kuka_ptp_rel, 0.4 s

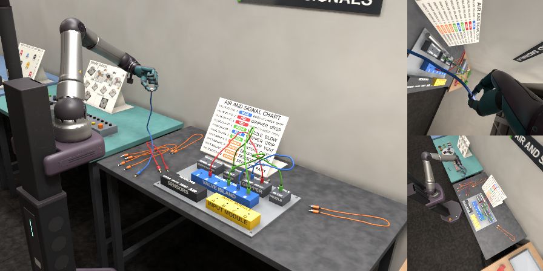R joints -50 41 -31 86 -46 88 46, 492 34 1185, -52 -76 -40, 83 -56 0, 1, tips 16 36 124, 16 59 125, 6 45 63, -10 43 56, -22 42 51. Torso joints 782. Base. Camera -658 -1324 1726, 68 61 -40, 67 -74 2

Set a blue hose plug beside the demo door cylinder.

PTP_REL {A1 -0.68, A2 -6.32, A3 -2.19, A4 -5.72, A5 -6.38, A6 3.84, A7 -13.22}
GRIP(0.0)
